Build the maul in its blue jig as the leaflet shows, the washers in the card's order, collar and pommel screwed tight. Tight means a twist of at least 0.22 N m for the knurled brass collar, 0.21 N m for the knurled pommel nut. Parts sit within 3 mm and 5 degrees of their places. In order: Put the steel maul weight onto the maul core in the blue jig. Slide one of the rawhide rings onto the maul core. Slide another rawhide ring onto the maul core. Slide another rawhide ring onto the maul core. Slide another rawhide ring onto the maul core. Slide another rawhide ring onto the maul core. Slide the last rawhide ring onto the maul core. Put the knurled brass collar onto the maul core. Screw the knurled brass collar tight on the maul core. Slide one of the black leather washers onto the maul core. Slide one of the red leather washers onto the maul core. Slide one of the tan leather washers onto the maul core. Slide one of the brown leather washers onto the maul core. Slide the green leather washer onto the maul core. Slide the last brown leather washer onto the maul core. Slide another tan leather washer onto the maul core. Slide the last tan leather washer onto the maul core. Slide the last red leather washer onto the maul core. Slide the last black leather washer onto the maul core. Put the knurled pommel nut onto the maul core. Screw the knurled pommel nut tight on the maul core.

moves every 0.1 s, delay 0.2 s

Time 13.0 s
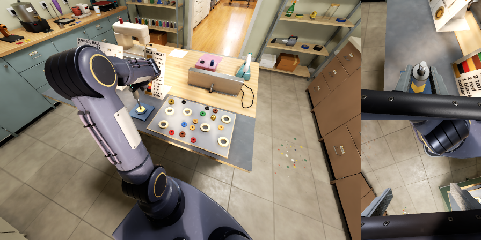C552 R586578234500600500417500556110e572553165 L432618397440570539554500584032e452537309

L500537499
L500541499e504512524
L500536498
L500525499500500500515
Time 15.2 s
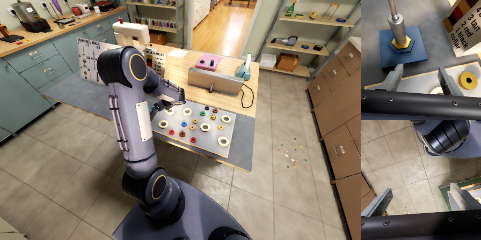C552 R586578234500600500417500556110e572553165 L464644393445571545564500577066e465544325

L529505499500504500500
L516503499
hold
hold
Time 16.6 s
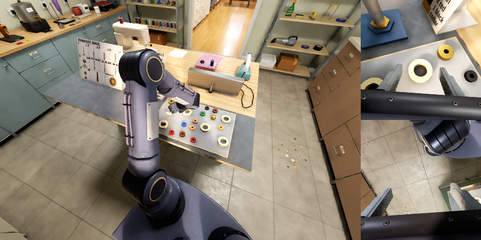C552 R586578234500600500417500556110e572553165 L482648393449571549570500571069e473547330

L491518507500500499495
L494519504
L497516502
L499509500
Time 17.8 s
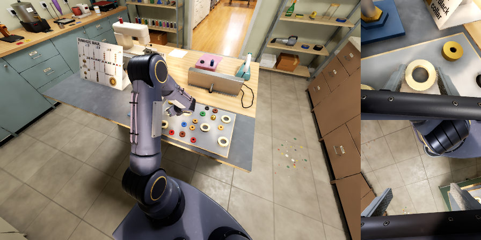C552 R586578234500600500417500556110e572553165 L478658397450571550571500571057e475553336

hold
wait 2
L499487499
L497473499500499500500
L489459499500498500500
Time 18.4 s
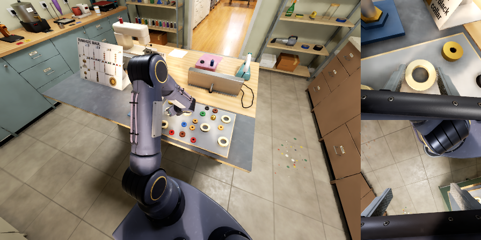C552 R586578234500600500417500556110e572553165 L478658397450571550571500571057e475553336

L481451500500497500500
L475448500500497500500
L473449500500497500500
L473450500500497500500
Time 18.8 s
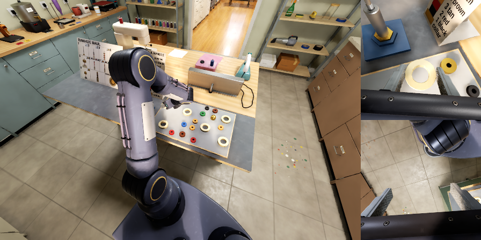C552 R586578234500600500417500556110e572553165 L473641397449571549569500573057e468545327

L473449500500496500500
L473449500500496500500
L473450500500496500500
L470452501500496501500
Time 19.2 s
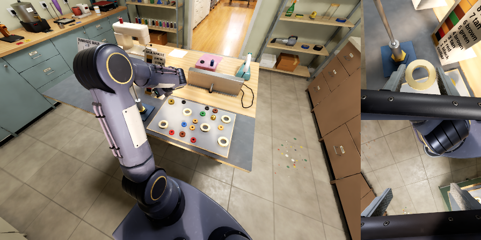C552 R586578234500600500417500556110e572553165 L462620397447571546565500576057e458539314

L465455501500496501500
L456466500501495500500
L451478500501494500500
L454490500500494500500
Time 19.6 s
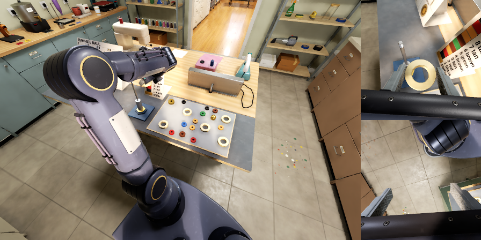C552 R586578234500600500417500556110e572553165 L447600397444571542560500580057e451535303

L464497501500495501500
L480500500
hold
hold
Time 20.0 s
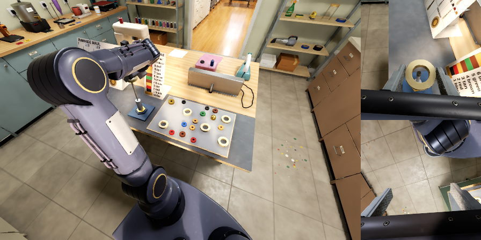C552 R586578234500600500417500556110e572553165 L432597397441571539555500584057e450535301

hold
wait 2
L501499500
hold
L501500500
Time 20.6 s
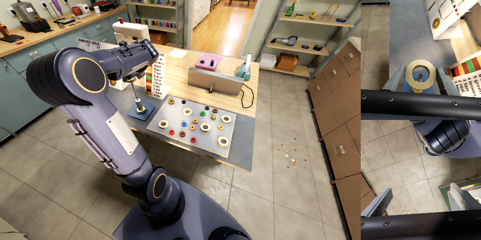C552 R586578234500600500417500556110e572553165 L432598397441571539555500584057e449535301

hold
hold
L500499499
hold
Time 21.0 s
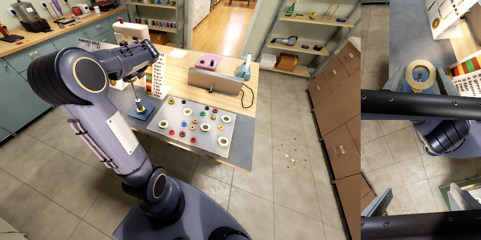C552 R586578234500600500417500556110e572553165 L432598397441571539555500584057e450535301

L499500499
L499504499
L499510499
L500520499
L500533500
L500545500
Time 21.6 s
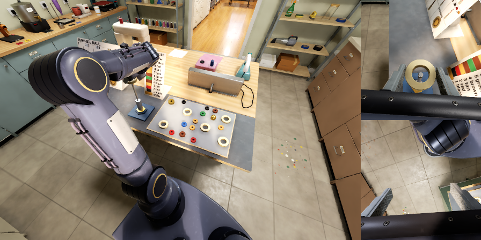C552 R586578234500600500417500556110e572553165 L432601397441571539555500584057e450535302

L499553499
L500553499
L500551499
L500543499
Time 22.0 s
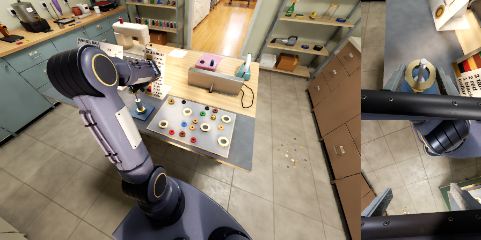C552 R586578234500600500417500556110e572553165 L432620397441571539555500584057e452537308

L500533499
L500533499e503511520
L500541499
L500542499
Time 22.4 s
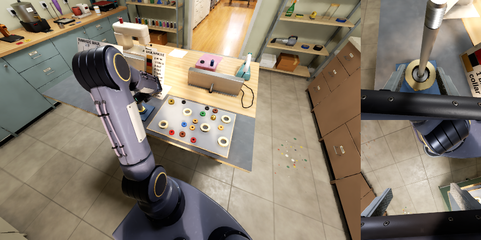C552 R586578234500600500417500556110e572553165 L432637397441571539555500584057e455541318

L501533499
L500521499500500500515
L500508499500500499512
hold
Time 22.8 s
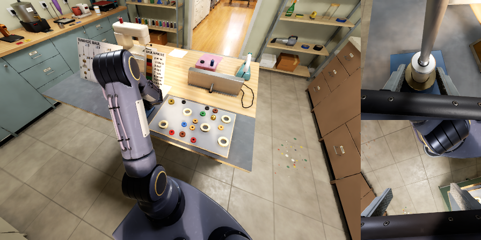C552 R586578234500600500417500556110e572553165 L432652397441570539555500584057e458547328

hold
L500499499
hold
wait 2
L508498493
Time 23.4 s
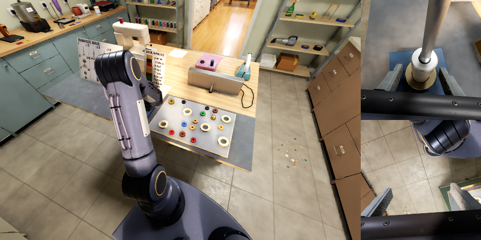C552 R586578234500600500417500556110e572553165 L432653397441571539555500584069e458548329

L519496486
L530495479500501500500
L536495473500502500500
L539494470500504500500
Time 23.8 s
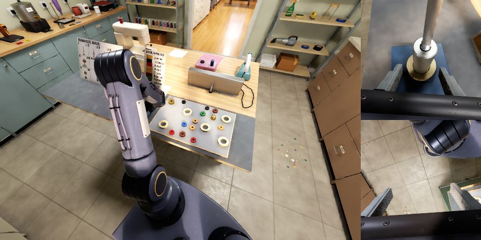C552 R586578234500600500417500556110e572553165 L437652394441571539555500584069e459547328

L540494469500504500500
L541494468500504500500
L541494468500505500500
L540494468499505500500
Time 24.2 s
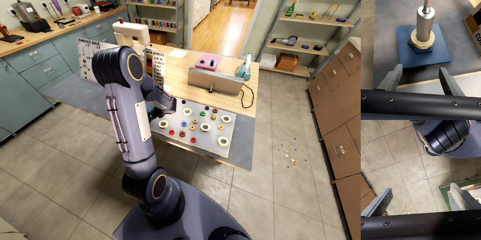C552 R586578234500600500417500556110e572553165 L454650382443571542559499581069e462543323

L538495469499504500500
L533496474500503500500
L523497481500503500500
L513499489
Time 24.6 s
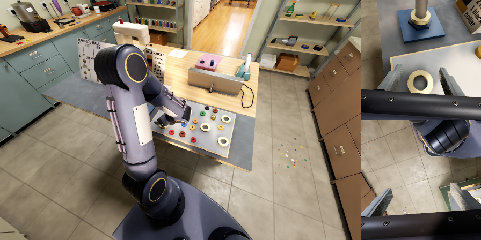C552 R586578234500600500417500556110e572553165 L470648369446571546564500576069e465541320

hold
hold
hold
L499499500
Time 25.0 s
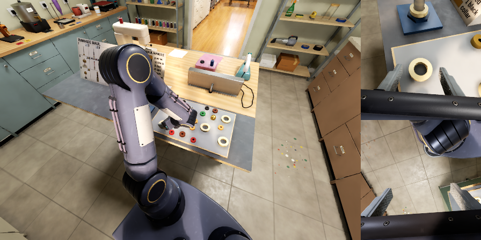C552 R586578234500600500417500556110e572553165 L475647366447571547566500575069e468540319

hold
L497502502
L494508505
L491514508
L490518508500500501500
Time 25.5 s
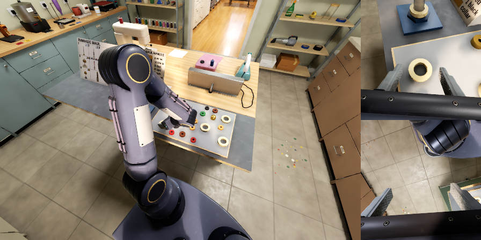C552 R586578234500600500417500556110e572553165 L474648366447571547566500575069e468541320

L492519506500500501495
L496518504
L498513501
hold
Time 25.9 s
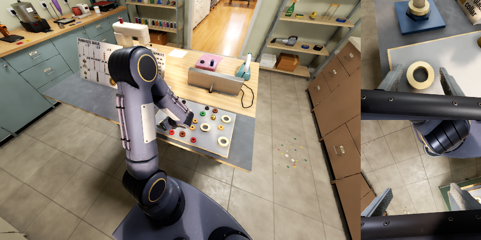C552 R586578234500600500417500556110e572553165 L471654369446571546566501575069e471544325

hold
hold
L500500500500500499460
L500500500500500500460
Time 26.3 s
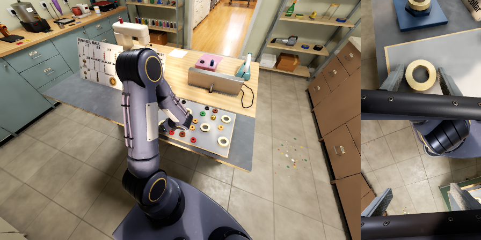C552 R586578234500600500417500556110e572553165 L471658369446571546566500575064e472546328

L500500500500500500490
L500500500500500500490
L499500500500500499490
hold
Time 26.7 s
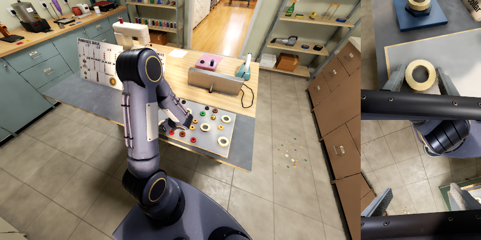C552 R586578234500600500417500556110e572553165 L471658370446571546566500575057e472546328

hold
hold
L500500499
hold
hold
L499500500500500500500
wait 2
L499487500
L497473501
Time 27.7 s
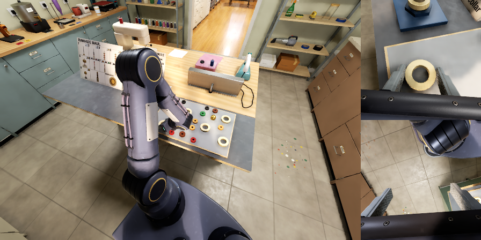C552 R586578234500600500417500556110e572553165 L471658370447571546566500575057e472546328

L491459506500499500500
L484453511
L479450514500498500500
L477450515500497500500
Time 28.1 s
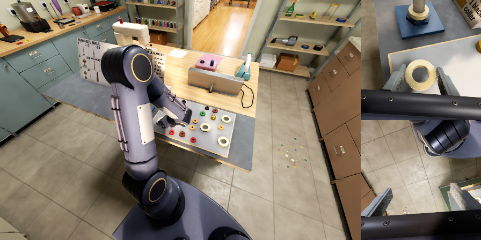C552 R586578234500600500417500556110e572553165 L469648371447571546566500576057e466541320

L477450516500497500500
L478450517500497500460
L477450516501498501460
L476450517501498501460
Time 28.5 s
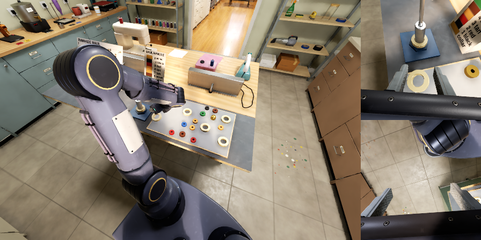C552 R586578234500600500417500556110e572553165 L461627377446571544563500578047e454535305

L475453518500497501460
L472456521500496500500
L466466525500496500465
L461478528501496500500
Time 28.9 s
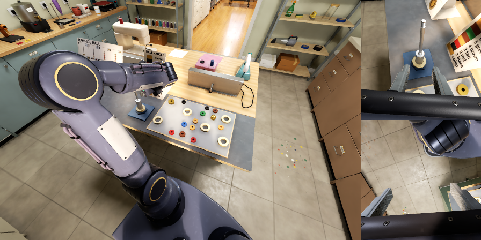C552 R586578234500600500417500556110e572553165 L449605385443571542560500580028e448534297

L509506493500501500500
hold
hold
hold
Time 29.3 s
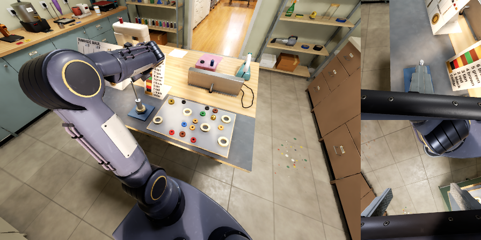C552 R587578234500600500417500556110e572553165 L442599390443572540557500582000e449534297

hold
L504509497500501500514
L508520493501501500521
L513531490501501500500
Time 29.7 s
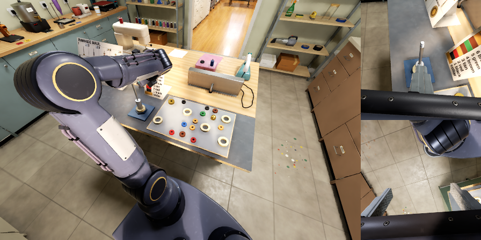C552 R586578234500600500417500556110e572553165 L447601387443571541559500581000e448534296

L516539488500502500535
L518544487500503500500
L518545487500503500527
L518545486500502500500
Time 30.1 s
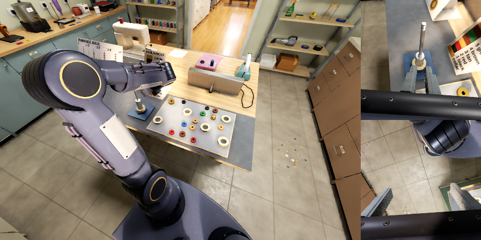C552 R586578234500600500417500556110e572553165 L451613384444571542560500580022e450535299

L518545486500502500514
L518544487500502500500
L517542487500502500507
L514535489500502499500
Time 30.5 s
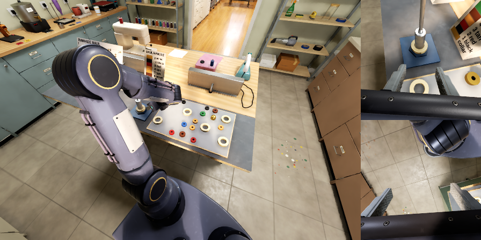C552 R586578234500600500417500556110e572553165 L460634378445570545563500578062e458537311

L510526491500502499500
L505514495
hold
hold
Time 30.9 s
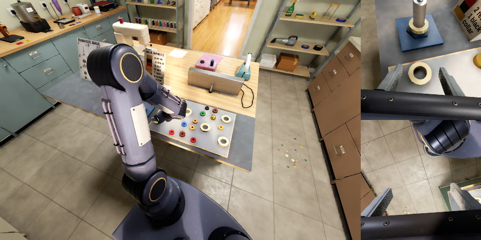C552 R586578234500600500417500556110e572553165 L465647374446571546565500576069e464540318

hold
hold
hold
L499499500
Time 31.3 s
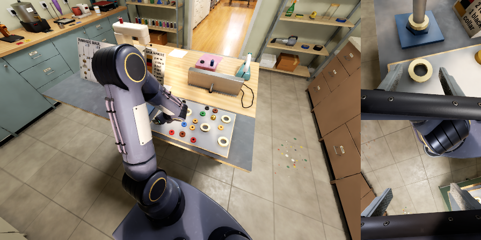C552 R586578234500600500417500556110e572553165 L465648374447571546565500576069e464540319

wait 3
L496505503
L493511506499500501500
L491516507
L492518507500500500495
L494518504
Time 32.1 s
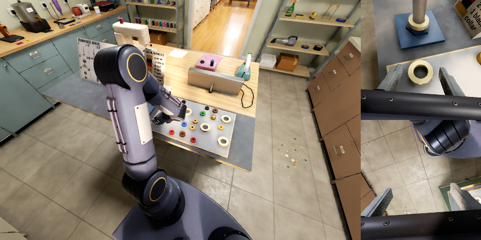C552 R586578234500600500417500556110e572553165 L464650375446571546565500576069e465542321

L497516502
L499509500500500500505
hold
hold
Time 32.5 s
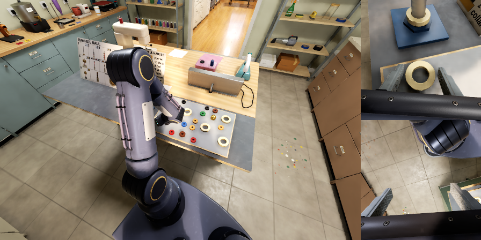C552 R586578234500600500417500556110e572553165 L461657377446571546565500576064e468545327

L500499499500500500460
L500499499500500500460
L500500499500500500490
L500500500500500500490
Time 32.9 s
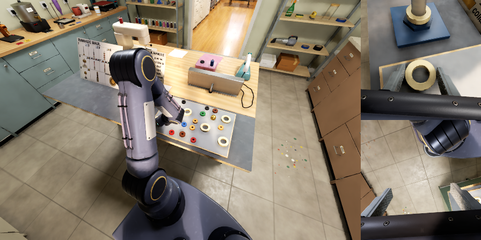C552 R586578234500600500417500556110e572553165 L461658377446571546565501576057e468546328

L499499500500500500490
hold
hold
L500500499
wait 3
L499488500
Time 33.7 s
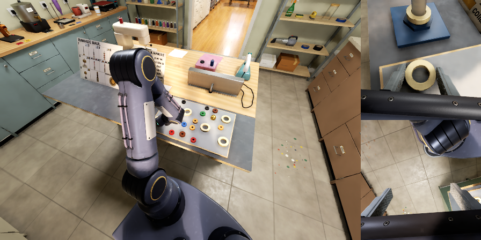C552 R586578234500600500417500556110e572553165 L462658377446571546565501576057e468546328

L498475501
L495461503
L490453505501499500500
L487449508501498500500
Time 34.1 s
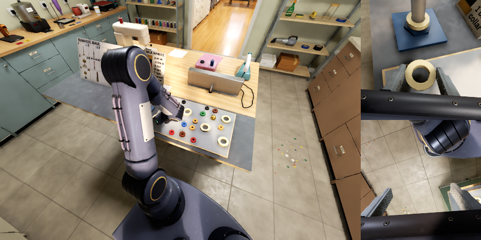C552 R586578234500600500417500556110e572553165 L461652378446571546565501576057e466543324

L486449509500498500500
L486448509500498500500
L486448509500498500500
L486448510500498500500
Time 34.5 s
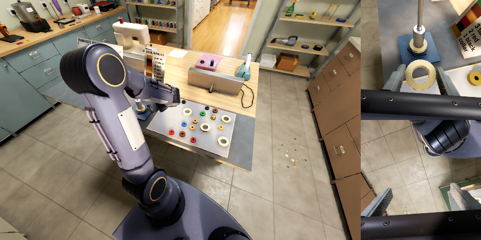C552 R586578234500600500417500556110e572553165 L456631381445571545563500577057e456537309

L485449510500498500500
L482451512500497501500
L477456515500497501500
L470467521500496500500
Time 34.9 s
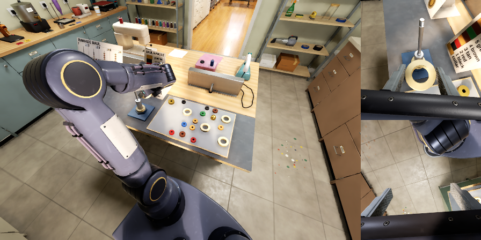C552 R586578234500600500417500556110e572553165 L450609385444571543561500579057e449535299

L464479524501495500500
L466490523501495501500
L473497518500497501500
L485500510
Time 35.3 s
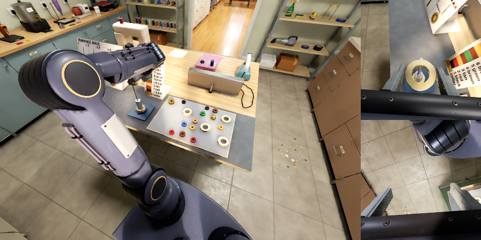C552 R586578234500600500417500556110e572553165 L436597395441571539555500583057e450535299

hold
L499499500501500500500
L500499499
hold
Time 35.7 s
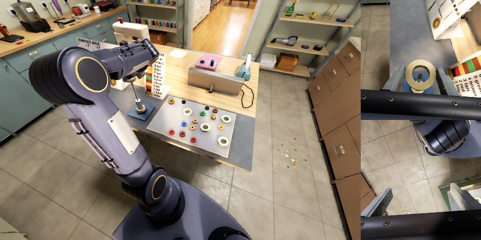C552 R586578234500600500417500556110e572553165 L432598397440571538555501584057e450535301

L500501499
L500503499501500499500
L500508499
L500513499
L500524500
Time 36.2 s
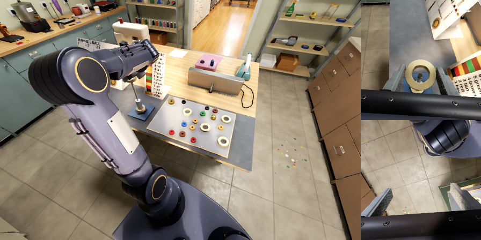C552 R586578234500600500417500556110e572553165 L432598397441571539555500584057e450535301

L500536500
L500546500
L500551499
L500552499
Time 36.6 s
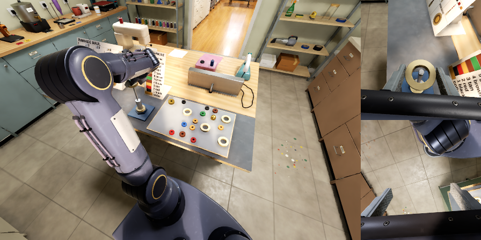C552 R586578234500600500417500556110e572553165 L432608397441571539554499584057e451536304

L501549499500500500500
L500538499
L500529499
L500531499
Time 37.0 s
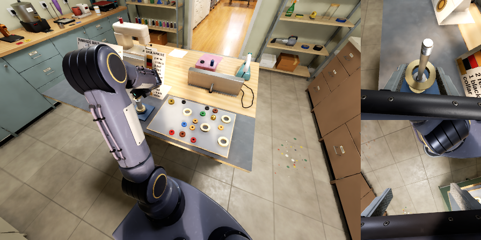C552 R586578234500600500417500556110e572553165 L432629397441571539554499584056e455539314

L500538499
L500535499
L500525499500500500515
L500512499500500500513
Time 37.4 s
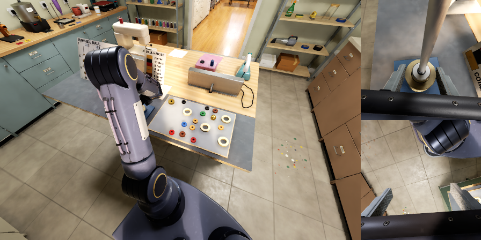C552 R586578234500600500417500556110e572553165 L432643397441570539554500584056e459543323

hold
hold
hold
hold
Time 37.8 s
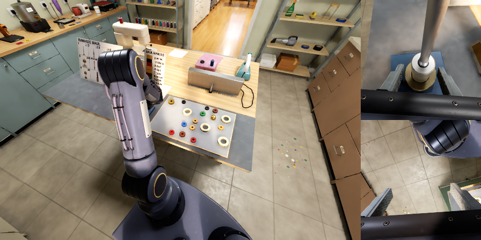C552 R586578234500600500417500556110e572553165 L432650397440570539554500584070e461546328

hold
hold
L510498493
L522497487
L536496486500502500500
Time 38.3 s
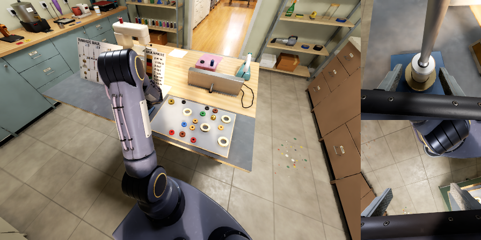C552 R586578234500600500417500556110e572553165 L432650397441571539554500584069e461546328

L546497489500504500500
L552497493500505500500
L554498496500505500500
L554499497500505500500
